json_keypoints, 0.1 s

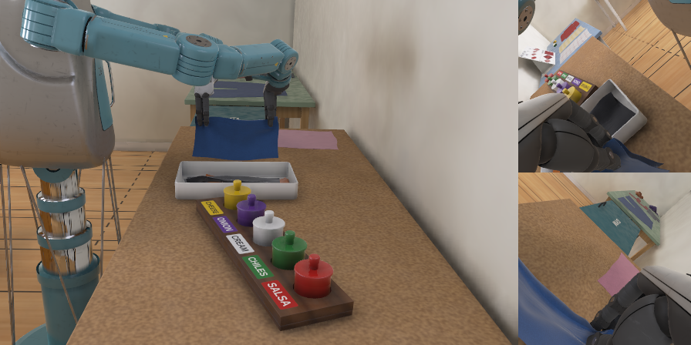R 587 -6 137, 0 1 -100, 18 98 1, 0, tips 15 34 123, 21 48 125, 4 49 124. L 395 22 138, 0 0 -100, 15 99 0, 0, tips 16 -45 125, 21 -59 125, 4 -56 127. Base. Camera 234 -1376 458, 22 92 -32, 97 -22 3
{"right": {"points": [586.8, -6.5, 257.3, 585.1, -15.8, 137.2, 588.7, 3.9, 137.3], "thumb": [14.5, 34.5, 123.4], "index": [20.7, 47.6, 124.7], "middle": [4.3, 48.6, 123.7]}, "left": {"points": [395.1, 22.1, 257.6, 396.5, 32.4, 137.7, 393.5, 12.6, 137.6], "thumb": [15.7, -44.6, 125.1], "index": [20.8, -58.6, 125.2], "middle": [4.0, -56.1, 126.5]}, "base": [0.0, 0.0, 0.000]}

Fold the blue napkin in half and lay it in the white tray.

{"right": {"points": [587.3, -4.4, 257.0, 585.5, -13.9, 137.0, 589.1, 5.7, 137.1], "thumb": [18.1, 58.2, 113.9], "index": [18.9, 29.7, 115.5], "middle": [4.8, 43.6, 120.9]}, "left": {"points": [395.7, 23.8, 257.4, 397.0, 33.9, 137.5, 394.0, 14.0, 137.4], "thumb": [18.6, -73.5, 112.1], "index": [19.9, -41.5, 118.2], "middle": [4.8, -43.0, 120.2]}, "base": [-4.7, -20.5, 0.000]}
